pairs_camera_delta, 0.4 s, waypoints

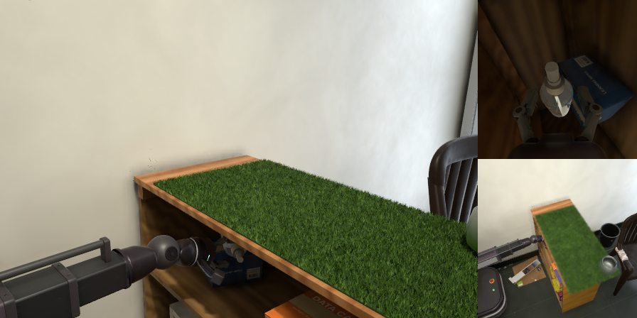R -21 233 1030, 74 15 66, -37 91 21, 56. Camera 614, 2 -96 -27

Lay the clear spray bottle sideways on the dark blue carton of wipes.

position x=-64 y=+5 z=-52 rotation rx=+1.5 ry=+0.4 rz=-1.3
